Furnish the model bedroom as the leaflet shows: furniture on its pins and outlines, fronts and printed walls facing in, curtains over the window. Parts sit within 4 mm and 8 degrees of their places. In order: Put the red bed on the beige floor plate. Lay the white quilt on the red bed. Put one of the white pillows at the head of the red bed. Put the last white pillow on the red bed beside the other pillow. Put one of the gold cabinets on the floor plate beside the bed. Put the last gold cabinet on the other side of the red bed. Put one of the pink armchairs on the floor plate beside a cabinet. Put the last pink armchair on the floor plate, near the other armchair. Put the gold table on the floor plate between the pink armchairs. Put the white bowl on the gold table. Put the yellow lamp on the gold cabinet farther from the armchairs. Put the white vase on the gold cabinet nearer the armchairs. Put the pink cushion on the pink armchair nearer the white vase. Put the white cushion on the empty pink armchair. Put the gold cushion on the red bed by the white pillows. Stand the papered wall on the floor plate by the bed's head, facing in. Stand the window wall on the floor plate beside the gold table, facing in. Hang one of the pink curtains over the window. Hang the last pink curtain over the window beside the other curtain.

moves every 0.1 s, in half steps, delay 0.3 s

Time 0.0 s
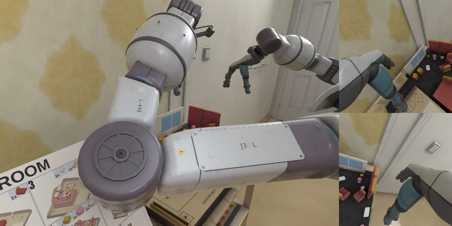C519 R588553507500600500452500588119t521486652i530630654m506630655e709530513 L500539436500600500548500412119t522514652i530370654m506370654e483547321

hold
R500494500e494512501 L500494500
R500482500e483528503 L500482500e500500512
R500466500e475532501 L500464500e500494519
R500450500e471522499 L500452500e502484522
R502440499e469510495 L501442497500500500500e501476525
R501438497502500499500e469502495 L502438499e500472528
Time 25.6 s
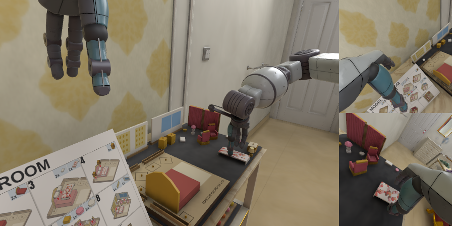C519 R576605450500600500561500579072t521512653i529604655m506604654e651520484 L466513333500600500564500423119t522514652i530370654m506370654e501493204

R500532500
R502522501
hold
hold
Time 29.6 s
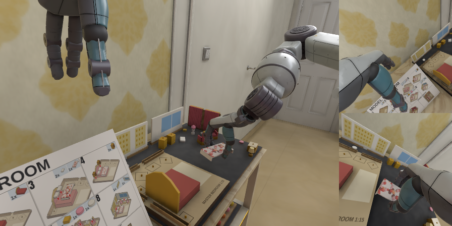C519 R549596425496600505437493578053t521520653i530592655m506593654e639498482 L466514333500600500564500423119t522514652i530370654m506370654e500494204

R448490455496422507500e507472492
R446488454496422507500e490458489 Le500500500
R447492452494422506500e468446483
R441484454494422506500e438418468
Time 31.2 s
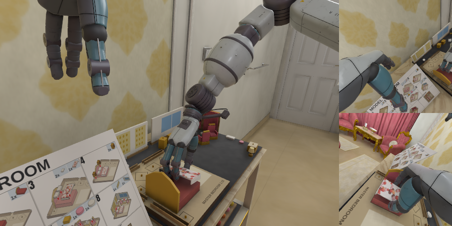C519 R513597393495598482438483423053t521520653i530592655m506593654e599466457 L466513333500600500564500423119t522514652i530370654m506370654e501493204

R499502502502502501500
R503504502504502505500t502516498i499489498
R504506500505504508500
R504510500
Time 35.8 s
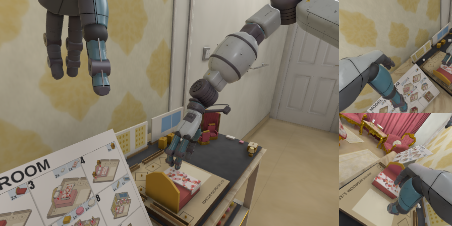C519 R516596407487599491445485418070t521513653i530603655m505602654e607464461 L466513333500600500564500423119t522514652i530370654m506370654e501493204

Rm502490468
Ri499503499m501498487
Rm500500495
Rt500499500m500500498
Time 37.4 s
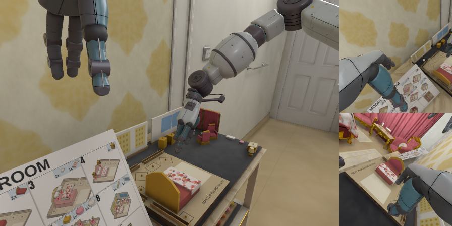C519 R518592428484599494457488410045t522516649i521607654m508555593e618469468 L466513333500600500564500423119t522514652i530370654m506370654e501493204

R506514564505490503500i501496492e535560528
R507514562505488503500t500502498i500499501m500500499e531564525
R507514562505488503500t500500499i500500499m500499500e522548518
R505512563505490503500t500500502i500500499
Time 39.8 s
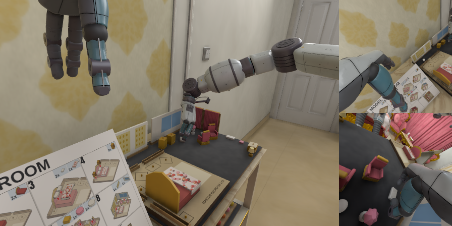C519 R523613484475597498492496400030t524524634i524593637m508554593e628511481 L466513333500600500564500423119t522514652i530370654m506370654e501493204

hold
hold
Rt500503499i500497499
Rt500505499i500496499
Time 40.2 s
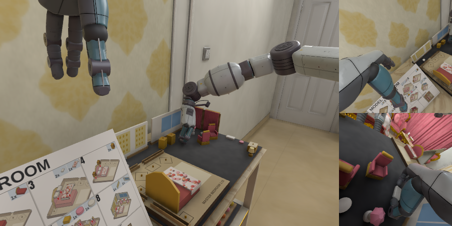C519 R523617484475597498492496400030t524523634i524593637m508554593e628514481 L466513333500600500564500423119t522514652i530370654m506370654e501493204

hold
Ri500497499
Rt500500499
Rt501503499i501495498m500500497
Rt501507498i501492497m500499496
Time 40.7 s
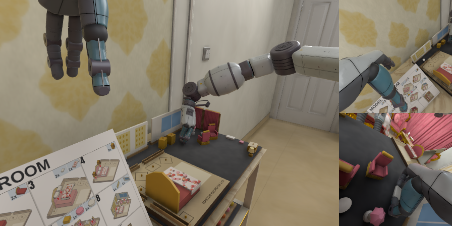C519 R523617484475597498492496400024t524527633i525590636m508554593e628514481 L466513333500600500564500423119t522514652i530370654m506370654e501493204

Rt501508498
Rt500508498i501492498m500500496
Rm500500496
Rm500500496
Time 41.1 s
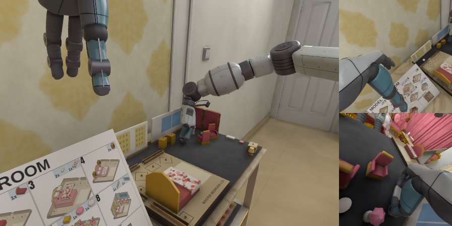C519 R523617484475597498492496400022t524528633i525587634m508554590e628514481 L466513333500600500564500423119t522514652i530370654m506370654e501493204

Rt501508498m500500496
hold
R498496499500498500500m500500496
R497474494e496476500
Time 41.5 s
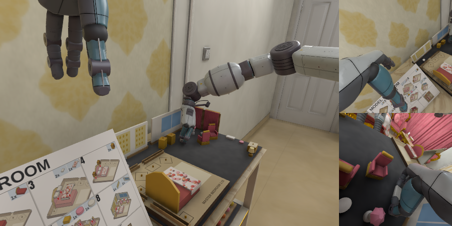C519 R523617484475597498492496400022t524528633i525587635m508554585e628514481 L466513333500600500564500423119t522514652i530370654m506370654e501493204

R494450483500494500500m500500497e498460499
R489436459500488500500m500501498e497456498
R483440434501482498500
R477452412499476497500m500502498
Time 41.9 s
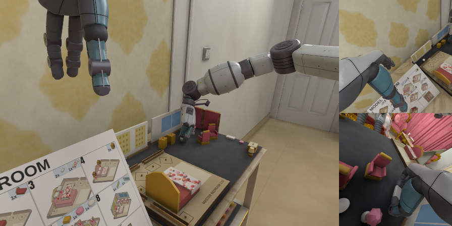C519 R523614484475597498493496400022t524528633i525588635m508554581e627512481 L466514333500600500564500423119t522514652i530370654m506370654e501493204

R473464400498472499500
R471476392498470499500
R470480389500470500500
R470482385500468500500e441484479
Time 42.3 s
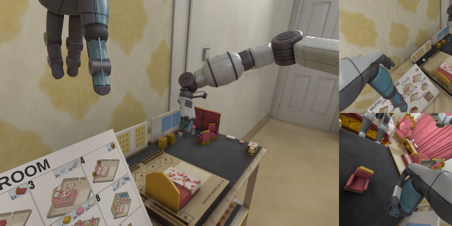C519 R520603469476597495507497400023t524528633i525588635m508556579e625504480 L467513333500600500564500423119t522514652i530370654m506370654e501493204

R469482384498468499500e436482474
R469482384498468499500e431486471
R468486386498468499500e430490468
R469484387499468502500e430490466
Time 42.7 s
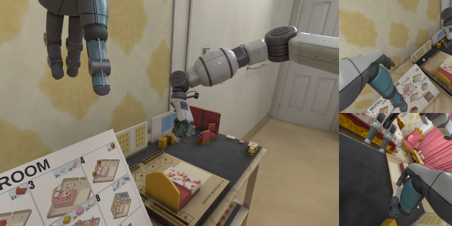C519 R514599446478597491528497404023t524528633i525588635m508556578e616500476 L466513333500600500564500423119t522514652i530370654m506370654e501493204

R470484385500468500500
R470480385500468500500
R470488385498468499500
R468490388498470499500
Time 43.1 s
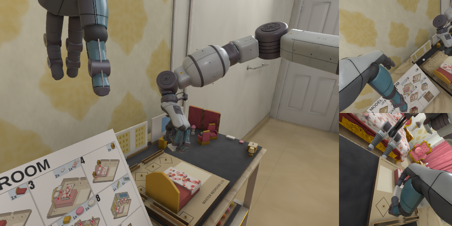C519 R508596423481597486549497413023t524528633i525588635m508556578e602497470 L466513333500600500564500423119t522514652i530370654m506370654e501493204

R468496393498470499500e424498444
R473512400500472500500e427506443
R477526412499476502500
R484542440499484502500
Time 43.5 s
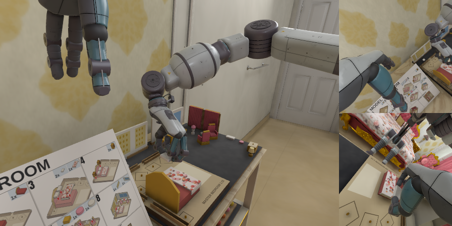C519 R502593400485597481567496426023t524528633i525588635m508556578e587497461 L466513333500600500564500423119t522514652i530370654m506370654e501493204

R492550467500492500500
R497534489
R499514497
R502500501499500502500
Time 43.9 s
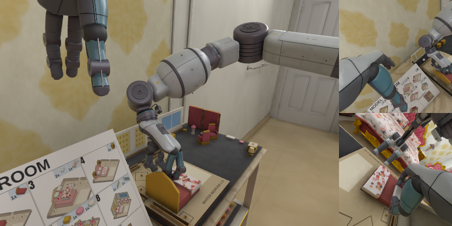C519 R498599384488597479577496437023t524528633i525588635m508556578e574500450 L466514332500600500564500423119t522514652i530370654m506370654e501492204

hold
R500500500
R499504502
R499508502499498502500
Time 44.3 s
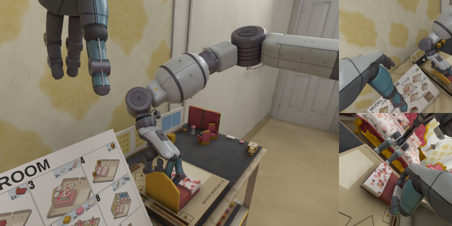C519 R498602383488597479578496437023t524528633i525588635m508556578e572503449 L466513333500600500564500423119t522514652i530370654m506370654e501492204

R500512500
R500514500
R500512500
R500508500
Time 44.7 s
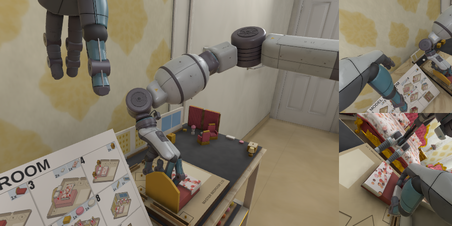C519 R498603383487597478578496438023t524528633i525588635m508556578e572504449 L466513333500600500564500423119t522514652i530370654m506370654e501492204

hold
hold
hold
Rt500504499i500496499
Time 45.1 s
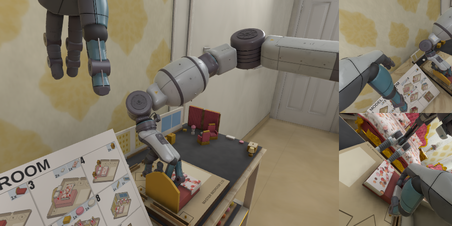C519 R498605383487597478578497438023t524528633i525588635m508556578e572505449 L466513333500600500564500423119t522514652i530370654m506370654e501492204

Rt500500501i500499500
Rt500499500i500501500
hold
Rt500499499i500501499
Rt500498500
Rt500496500i500503500
Rt500496500
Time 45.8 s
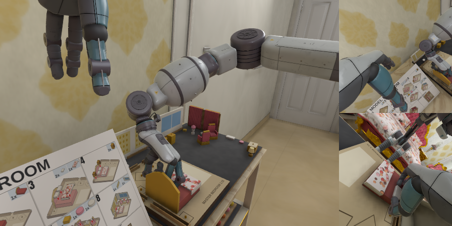C519 R498605383487597478578497438025t524527633i525589635m508556578e572505449 L466513333500600500564500423119t522514652i530370654m506370654e501492204

Rt500498500m500499503
Rm500498508
R502486501m500498509
R502462504m500499509
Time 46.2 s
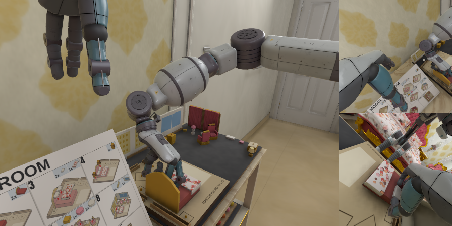C519 R498605383487597478578497438030t524524633i525592635m508556578e572505449 L466513333500600500564500423119t522514652i530370654m506370654e501492204

R510440515m500500507
R524430530497500501500e534452525
R539436548
R550448564496500502500m500500501
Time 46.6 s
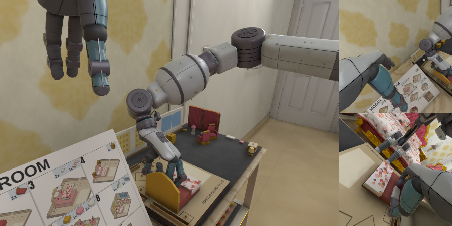C519 R498602384487597478578497438029t524523633i525592635m508554588e573503450 L466513333500600500564500423119t522514652i530370654m506370654e501492204

R558460576496498502500
R563470582495498501500
R568478586495500501500t500500501i499501501
R570484590496500502500e590488548 Le499502502
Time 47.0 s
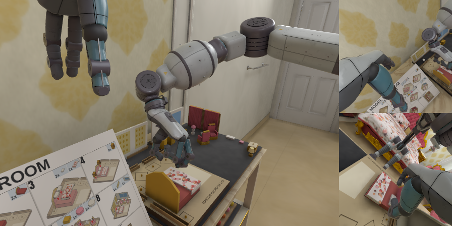C519 R505589392486596477578497438030t524523633i525592635m508554592e583494457 L466513333500600501564500423119t522514652i530370654m506370654e501493204

R573488592496500502500e588486543
R573490592495498501500
R573488592
R572490594496500502500
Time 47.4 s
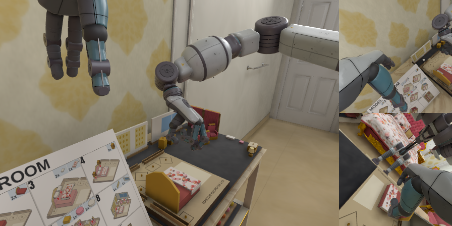C519 R518584409483595474578497438030t524523634i524593636m508554592e601492468 L466513333500600501564500423119t522514652i530370654m506370654e501493204

R572490594496500502500e589496527
R573490592496500502500
R573488592497498501500
R573490592497498501500
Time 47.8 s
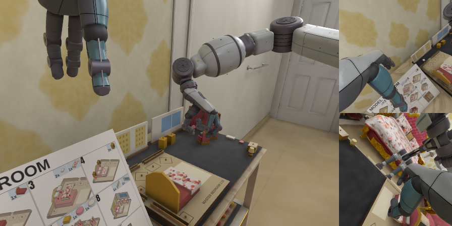C519 R533582428481594471579497438030t524523634i524593636m508554592e620491476 L466513333500600501564500423119t522514652i530370654m506370654e501493204

R572490594496500502500e579502512
R573490592496500502500e577500508
R573490592496500502500e569502506
R573492592497500501500e565504504
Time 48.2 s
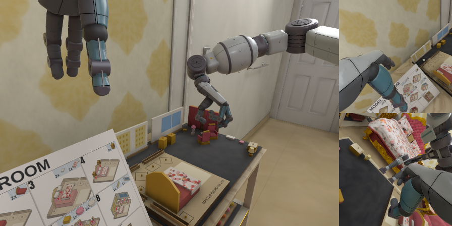C519 R547579447479592468579497439030t524523634i524593636m508554592e638492480 L466513333500600501564500423119t522514652i530370654m506370654e501493204

R571492593497500501500
R570496590497498501500
R568504586496498502500
R567510584e539512500
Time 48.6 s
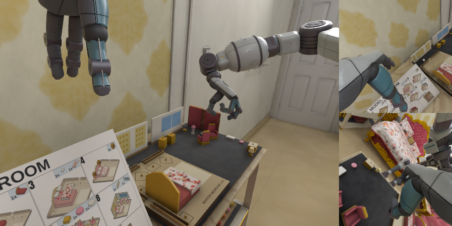C519 R562577465477591465579497439030t524523634i524593636m508554592e654492482 L466513333500600501564500423119t522514652i530370654m506370654e501493204

R561522578497500501500e528512500
R553536568497500501500
R539552551
R525558533
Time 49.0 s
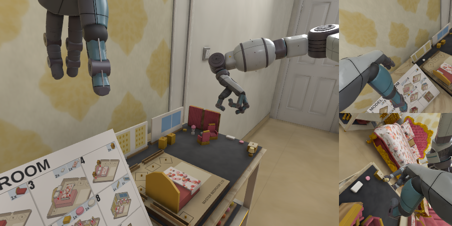C519 R576577483475589462579496439030t524523634i524593636m508554592e665495482 L466513333500600501564500423119t522514652i530370654m506370654e501493204

R510548515
R503526506
hold
hold
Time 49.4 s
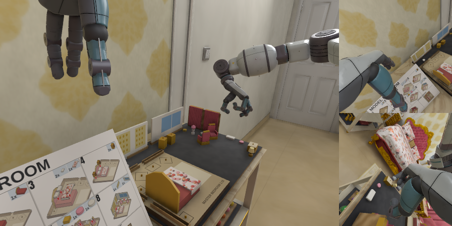C519 R585586494474588460579496439030t524523634i524593636m508554592e667500482 L466513333500600500564500423119t522514652i530370654m506370654e501493204

hold
R498516499501500503500
R498530499
R501540498e497512501
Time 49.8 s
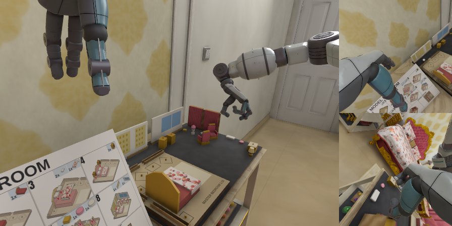C519 R585589494474588461579496439030t524523634i524593636m508554592e667502483 L466513333500600500564500423119t522514652i530370654m506370654e501493204

R498542499e490512501
R498540499e487512502
R498540499
R498540499t498498500
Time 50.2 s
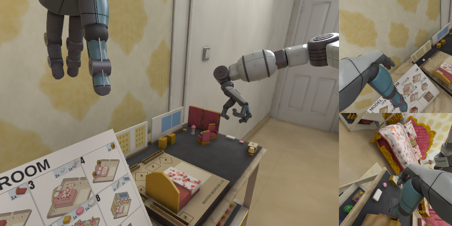C519 R586594494473588461579497439030t525524634i524593636m508554592e667504483 L467513333500600500564500423119t522514652i530370654m506370654e501493204

R498542499t498498501
R498540499
R498540499
R498540499
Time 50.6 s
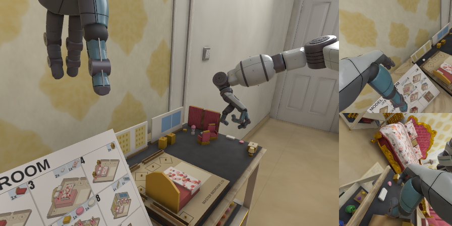C519 R585602494473588461579497439029t525524634i524593636m508554592e665507483 L466513333500600500564500423119t522514652i530370654m506370654e501492204

R498540499t498499500
R497540498
R497536498
R497522498t498498500
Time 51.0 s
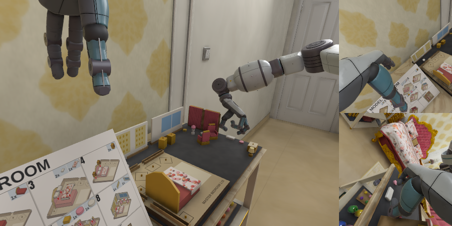C519 R585610494473588461579497439030t524523635i524593636m508554592e663511484 L466513333500600500564500423119t522514652i530370654m506370654e501492204

hold
R497504498t499500499i500498499
Rt500504499i501495499
hold
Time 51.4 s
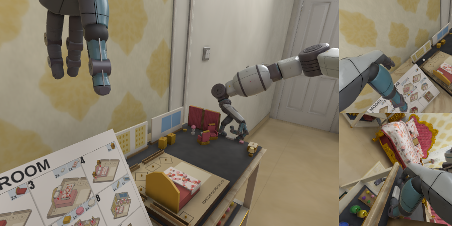C519 R585616494473588461579497439030t524524635i524593636m508554592e662515484 L467513333500600500564500423119t522514652i530370654m506370654e501492204

Ri500495500
Rt500502500i500498500
Rt500501499i500496499
Rt500504499i501494498m500500497
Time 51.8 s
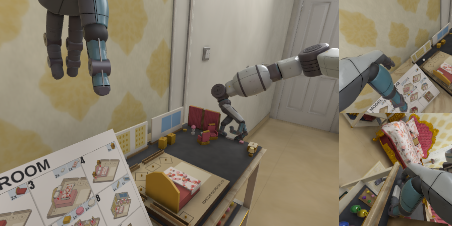C519 R585617494473588461579498439025t524527633i525589635m508554592e662515484 L466513333500600500564500423119t522514652i530370654m506370654e501492204

Rt500507498i501491497m500499496
hold
R500500500t500508498i501491497m500500496
Rt500507499i501492498m500500496
Rt500506499i501493498m500500496
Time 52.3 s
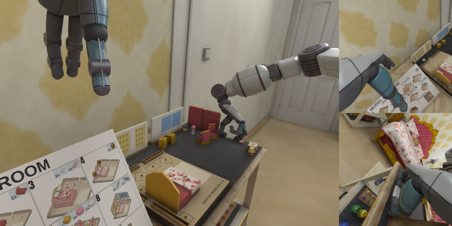C519 R585617494473588461579497439022t524527633i525587635m508553589e661515484 L466513333500600500564500423119t522514652i530370654m506370654e501492204

Rt500503499i501495499m500500496
Ri501496499m500500496
R500488500e500486500
R500464500m500501498
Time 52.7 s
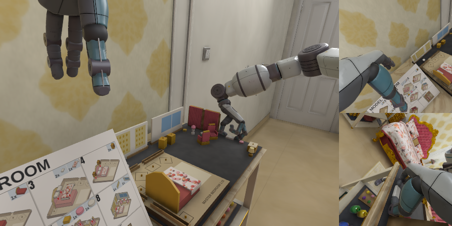C519 R585617494473588461579497439022t524528633i525587635m508553585e661515484 L466513333500600500564500423119t522514652i530370654m506370654e501492204

R500438500
R500422500
R500418500t500502499m500501499
R500418500t500503499i500494498e516460496
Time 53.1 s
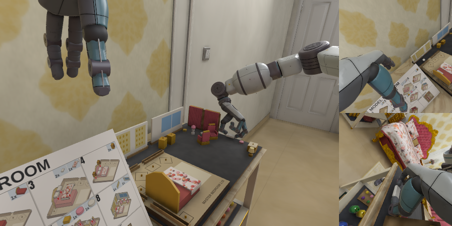C519 R585612494473588461579497439022t524528633i525588635m509554581e661512484 L466514333500600500564500423119t522514652i530370654m506370654e501493204

R496420495t500504499i501493498m500501499e515460495
R489418487t500505499i501492498m500501499e512464495
R481424473500498500500t500506498i501491497e512468495
R471434455501498503500t500507498i501491497e503466495
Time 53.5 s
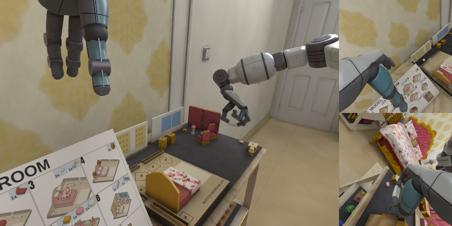C519 R585596494473588461579498439023t524528633i525587635m508555580e666505483 L466513333500600500564500423119t522514652i530370654m506370654e501493204

R459444436t500506498i501492497
R452460423501500503500t500505499i501493498m500500499
R447472417502500504500t500506498i501492497
R444482414502498504500t500507498i501491497e478482498
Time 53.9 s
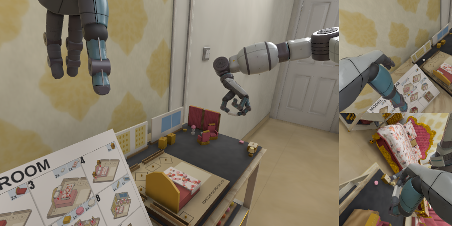C519 R581581487472588462580499440023t524528633i525587635m508556579e668498482 L466513333500600500564500423119t522514652i530370654m506370654e501493204

R440490409501498505500e468484500
R439498406501500505500e465490500
R437500402503500506500e461490500
R438508401e453494500
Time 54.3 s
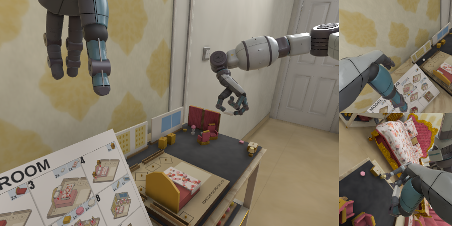C519 R570576470471589464580502440023t524528633i525587635m508556578e665493482 L466513333500600500564500423119t522514652i530370654m506370654e501493204

R436508400501498505500e443492499
R435510401503498506500
R435510401503500506500
R436508400501500505500
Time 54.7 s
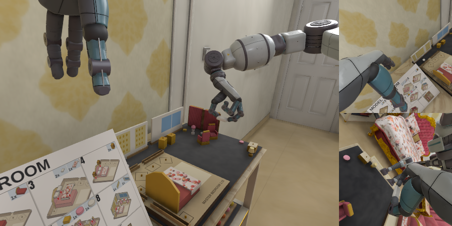C519 R558576451469589466580505441023t524528633i525587635m508556578e657491482 L466513333500600500564500423119t522514652i530370654m506370654e501493204

R436510400501500505500e426498491
R434510399503498506500e424490488
R434510399503498506500e415492482
R434510399503500506500e416498481
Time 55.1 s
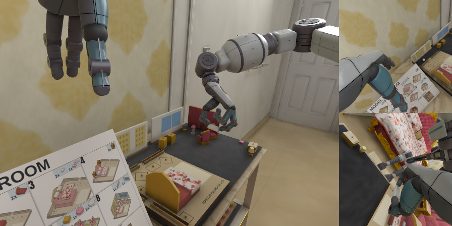C519 R545578430466589468581509442023t524528633i525587635m508556578e643490481 L466513333500600500564500423119t522514652i530370654m506370654e501493204

R435510401501500505500e414500477
R435510401502500508500e414498473
R437512402502498508500e410500468
R439520403e411504466 Le500504500
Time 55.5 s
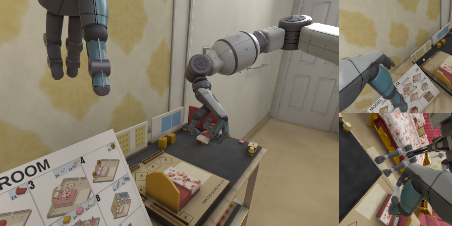C519 R532580410464588470581514443023t524528633i525587635m508556578e626489477 L466514333500600500564500423119t522514652i530370654m506370654e501493204

R439520411501500505500
R446536415501500505500
R449540426503500506500
R459554436
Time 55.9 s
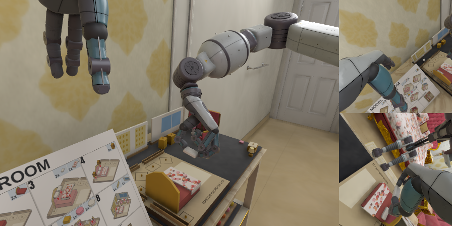C519 R519583391461588471581517444023t524528633i525587635m508556578e608488471 L466513333500600500564500423119t522514652i530370654m506370654e501492204

R469560454
R483562474501500503500
R492548490
R498524496
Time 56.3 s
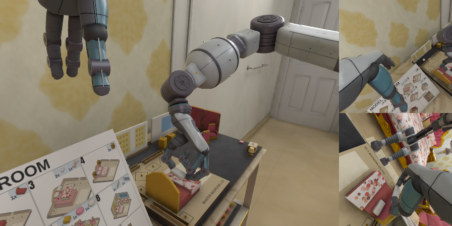C519 R510592376460587473580520444023t524528633i525587635m508556578e592492463 L466513333500600500564500423119t522514652i530370654m506370654e501493204

R500506500
Rt501505498i501494498
Rt500503499i500496499
Rm500500501
